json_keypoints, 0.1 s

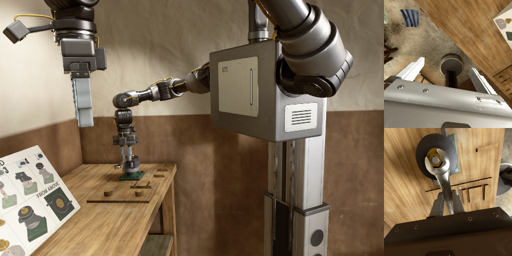R 367 -629 126, 0 0 -100, -87 50 0, 20. L 594 219 438, 0 0 -100, 0 -100 0, 110. Base. Camera 621 732 489, -41 -90 -16, -91 42 -4
{"right": {"points": [366.7, -629.3, 245.7, 384.0, -638.6, 125.6, 349.4, -618.8, 125.7]}, "left": {"points": [594.1, 218.9, 558.5, 594.1, 154.0, 438.5, 594.1, 284.0, 438.5]}, "base": [0.0, 0.0, 0.000]}

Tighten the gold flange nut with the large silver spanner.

{"right": {"points": [367.7, -630.1, 246.4, 376.2, -634.7, 126.4, 359.2, -624.2, 126.4]}, "left": {"points": [593.7, 219.2, 558.6, 593.7, 154.1, 438.6, 593.7, 284.1, 438.6]}}
